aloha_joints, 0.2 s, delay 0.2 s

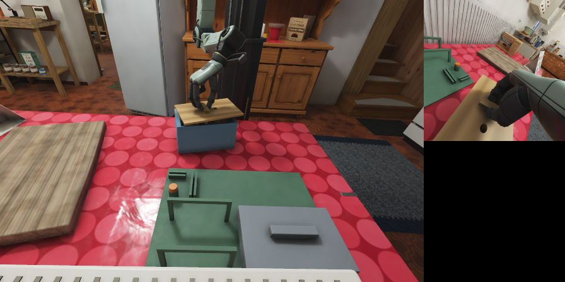R joints -80 -15 120 -37 -93 84, 260 300 191, 3 15 -99, 99 -14 1, 14, tips 20 39 148, 31 72 150, 8 72 149, -14 51 67. Torso joints 805. Base. Camera 600 904 539, -43 -67 -60, -86 50 5
[-1.390, -0.268, 2.097, -0.653, -1.627, 1.470, 0.12, 0.020, 0.039, 0.148, 0.031, 0.072, 0.150, 0.008, 0.072, 0.149, -0.014, 0.051, 0.067, 0.805, 0.000, 0.000, 0.000]

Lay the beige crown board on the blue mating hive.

[-1.381, -0.270, 2.080, -0.670, -1.706, 1.606, 0.00, 0.024, 0.067, 0.137, 0.028, 0.057, 0.144, 0.007, 0.059, 0.143, -0.014, 0.051, 0.068, 0.805, 0.000, 0.000, 0.000]
